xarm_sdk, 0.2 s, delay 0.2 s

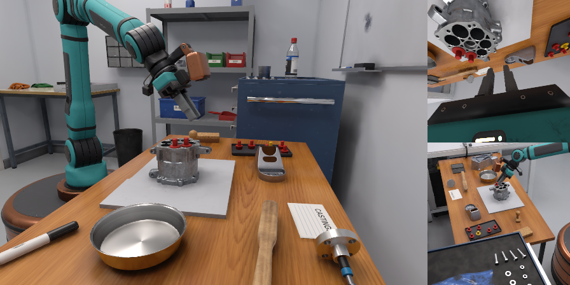R 671 -373 171, 58 -8 -81, 13 99 0, 21. Camera 834 -1044 287, -15 95 -27, 99 16 1
arm.set_servo_cartesian([671.0, -373.0, 171.2, -179.7, 36.1, 172.9])
arm.set_gripper_position(163)

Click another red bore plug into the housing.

arm.set_servo_cartesian([718.3, -245.4, 171.1, -180.2, 35.9, 172.1])
arm.set_gripper_position(184)
